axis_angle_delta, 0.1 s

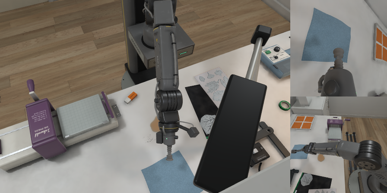R 724 -267 818, 72 -29 -63, 32 -66 68, 40. Base. Camera 908 -431 1535, -52 22 -83, 40 92 -1

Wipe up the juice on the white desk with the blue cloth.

position: 0.3 -0.3 -2.4; rotation: -0.76 -0.65 -0.03 0.1
base: 0.0 0.0 0.0
